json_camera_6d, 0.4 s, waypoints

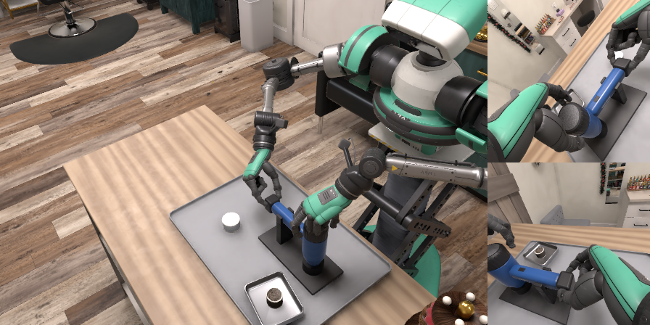R 73 98 1128, 45 89 4, -81 43 -40, 18, tips 15 23 124, 15 68 125, 7 45 63, -10 43 56, -22 42 51. L 172 154 989, 5 74 67, 98 -17 11, 70, tips 15 -4 125, 24 -89 126, 6 -89 126, -10 -40 66, -22 -39 59. Base. Camera 957, -6 -75 -66
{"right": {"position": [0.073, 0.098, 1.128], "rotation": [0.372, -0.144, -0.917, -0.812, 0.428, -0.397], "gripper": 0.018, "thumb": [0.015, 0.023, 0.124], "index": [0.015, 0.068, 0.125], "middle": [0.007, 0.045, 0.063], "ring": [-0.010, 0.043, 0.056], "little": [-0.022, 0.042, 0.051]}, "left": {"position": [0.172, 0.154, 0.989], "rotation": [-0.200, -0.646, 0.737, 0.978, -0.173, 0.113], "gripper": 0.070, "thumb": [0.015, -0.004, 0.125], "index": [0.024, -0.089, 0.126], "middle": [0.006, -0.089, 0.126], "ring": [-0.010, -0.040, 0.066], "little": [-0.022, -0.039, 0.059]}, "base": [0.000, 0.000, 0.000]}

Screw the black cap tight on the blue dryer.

{"right": {"position": [0.073, 0.098, 1.128], "rotation": [0.372, -0.145, -0.917, -0.812, 0.428, -0.397], "gripper": 0.004, "thumb": [0.016, 0.043, 0.119], "index": [0.017, 0.052, 0.120], "middle": [0.007, 0.045, 0.063], "ring": [-0.010, 0.043, 0.056], "little": [-0.021, 0.042, 0.051]}, "left": {"position": [0.171, 0.155, 0.989], "rotation": [-0.886, -0.274, 0.374, 0.460, -0.613, 0.642], "gripper": 0.070, "thumb": [0.015, -0.004, 0.125], "index": [0.024, -0.089, 0.126], "middle": [0.006, -0.089, 0.126], "ring": [-0.010, -0.040, 0.066], "little": [-0.021, -0.039, 0.059]}, "base": [0.000, 0.000, 0.000]}
